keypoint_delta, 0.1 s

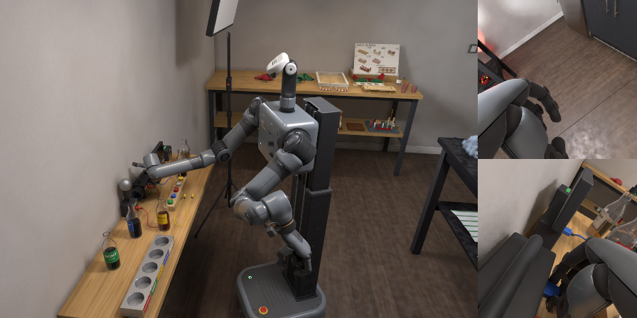R -438 1035 1603, -14 99 5, 20 -2 98, 11, tips 16 34 122, 25 64 125, 6 59 125, -14 43 56. L 165 833 788, -25 96 -11, -95 -22 23, 10, tips 17 -28 108, 26 -65 109, 6 -44 75, -13 -41 67. Base. Camera 1084, 0 49 87, 100 -1 0

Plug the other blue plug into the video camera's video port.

R504499501499500510494500489t502502500i500498500m500501499r500498507 L496500500497500501506502498t500500500i500500500m500500500r500500500 B500500501
